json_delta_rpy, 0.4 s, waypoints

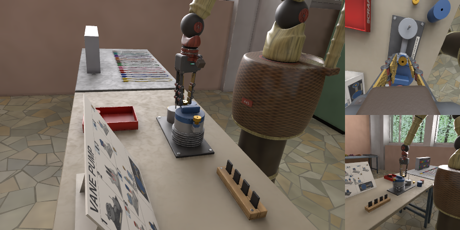R 516 -59 153, 0 0 -100, -100 7 0, 34. Base. Camera 1084 655 515, -53 -73 -43, -83 56 7

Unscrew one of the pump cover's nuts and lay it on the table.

{"arm": {"position": {"x": 0.0, "y": 0.1, "z": 0.1}, "rotation": {"roll": -0.1, "pitch": 0.1, "yaw": -3.0}, "grip": 0.00}, "base": {"forward": 0.0, "left": -0.2, "turn_left": 0.0}}
